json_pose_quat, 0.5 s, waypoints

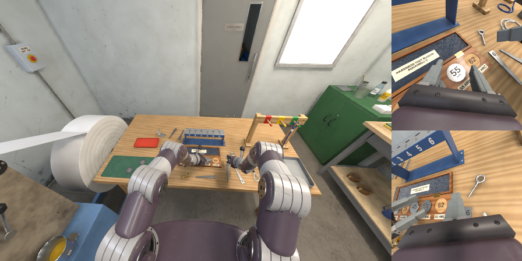R 588 -212 923, 73 24 -64, 9 -96 -26, 0. L 596 -57 898, 54 -59 -59, -74 -67 0, 64. Base. Camera 28 2 1706, 73 3 -69, 4 -100 0
{"right": {"position": [0.588, -0.212, 0.923], "rotation": [0.139, -0.906, 0.012, -0.400], "gripper": 0.000}, "left": {"position": [0.596, -0.057, 0.898], "rotation": [0.181, 0.816, -0.363, 0.412], "gripper": 0.064}, "base": [0.000, 0.000, 0.000]}

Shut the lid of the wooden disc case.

{"right": {"position": [0.587, -0.210, 0.920], "rotation": [0.139, -0.905, 0.009, -0.401]}, "left": {"position": [0.598, 0.037, 0.951], "rotation": [0.174, 0.860, -0.245, 0.413], "gripper": 0.000}}
